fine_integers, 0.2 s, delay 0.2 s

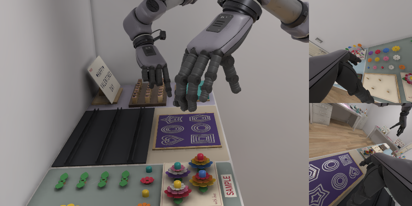R 160 -262 133, 0 0 -100, 16 99 0, 70, tips 15 -12 123, 26 102 125, 5 44 74, -11 40 66, -27 37 60. L 394 281 283, 0 0 -100, -100 0 0, 96, tips 15 12 123, 26 -105 124, 5 -106 125, -16 -106 122, -40 -102 103. Base. Camera 848 857 500, -49 -82 -30, -85 53 -7
16002,-26172,13320,2502,31292,34,7023,1520,-1225,12293,2560,10236,12545,500,4361,7426,-1130,3998,6590,-2701,3747,5958,39374,28139,28277,22222,-22199,5,9600,1532,1230,12300,2591,-10538,12445,500,-10585,12538,-1607,-10599,12222,-3976,-10217,10310,0,0,0

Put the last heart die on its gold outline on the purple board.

done
